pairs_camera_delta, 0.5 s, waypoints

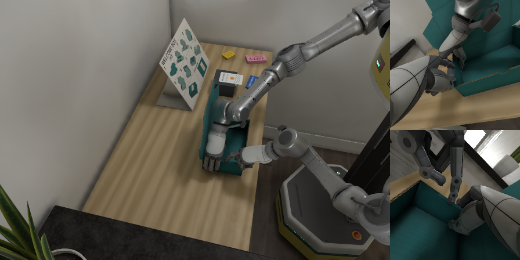R 78 145 1192, -9 74 66, -27 62 -73, 5, tips 16 35 134, 25 56 135, 6 58 135, -12 62 130. L 191 134 1150, -9 55 83, 100 7 7, 0, tips 27 -85 102, 31 -122 130, 5 -44 69, -11 -40 63. Base. Camera 1806, 0 -66 -75

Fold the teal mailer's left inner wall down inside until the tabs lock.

R: position x=+2 y=+2 z=-1 rotation rx=+0.2 ry=-0.1 rz=+0.0 grip=-5 thumb thumb_x=-5 thumb_y=+13 thumb_z=-4 index index_x=-2 index_y=-6 index_z=-2 middle middle_x=+0 middle_y=-4 middle_z=-1 ring ring_x=+0 ring_y=+0 ring_z=+0 | L: position x=+3 y=+8 z=+6 rotation rx=-0.5 ry=+2.3 rz=-1.6 thumb thumb_x=+0 thumb_y=-1 thumb_z=+0 index index_x=-1 index_y=+12 index_z=+3 middle middle_x=+0 middle_y=+0 middle_z=+0 ring ring_x=+0 ring_y=+0 ring_z=+0 | base forward=-1 left=+1 turn_left=+0.0
